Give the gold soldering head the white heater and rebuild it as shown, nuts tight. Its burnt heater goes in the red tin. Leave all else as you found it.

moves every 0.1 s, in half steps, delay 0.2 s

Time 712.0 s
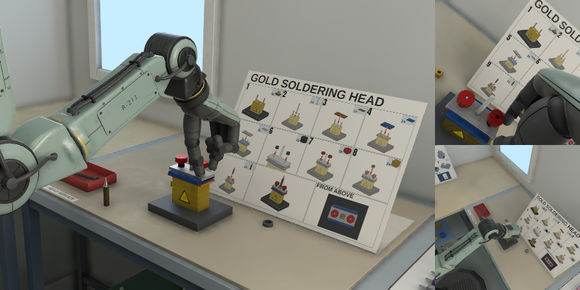C517 R500591504500600501564499577007t519537649i521574650m508552590r487548580e430563418

R476500531t501500500
R475498529t506504500i500502500
R473500508t509509499
R477502484t507511498
R498502469
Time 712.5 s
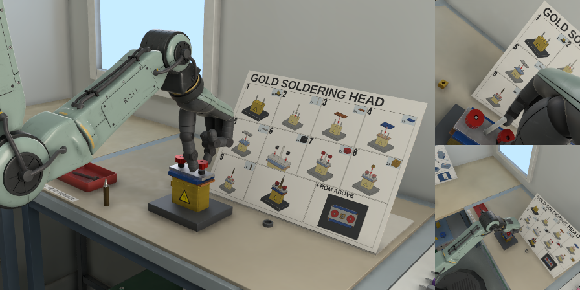C517 R494590511501600500564500577012t519533649i521575650m508552590r487548580e430563420

R520500467t499500500
R523500460t498498501
R520502458i500493499
R521502491i500490498
R523500529i500491498
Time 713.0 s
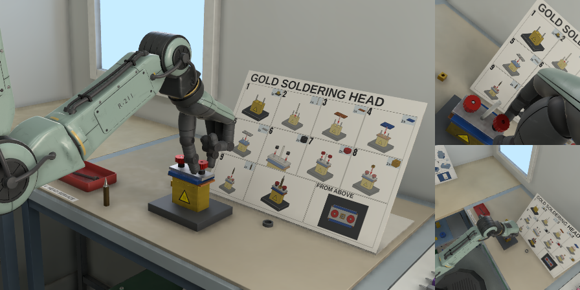C517 R497591502500600501564499577011t520537649i520581651m508552590r487548580e428563415

R505500539i500498500
R484502532i500501501
R476500531
R475500529i500501500
R473500508t507509499
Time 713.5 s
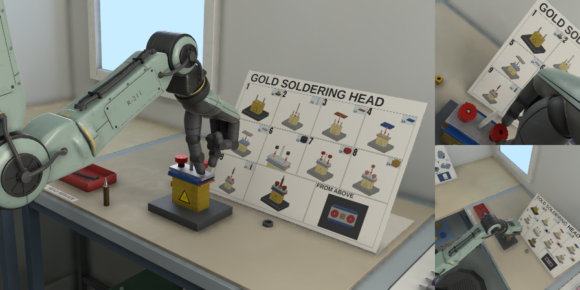C517 R497591509500600500564500577016t514529650i521575651m508552590r487548580e431563420

R477502484t506511498
R498502469
R521500465t499500500
R523500460
R518502458i500493498
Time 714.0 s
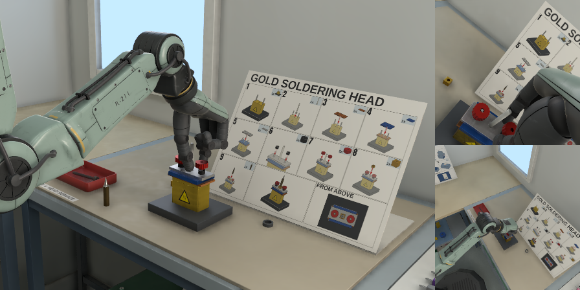C517 R495591507501600501564499577010t521539648i521582651m508552590r487548580e428563417

R521502491t499499500i500490498
R523500529i501491498
R505500539i500498500
R483502534i500501500
R476500531
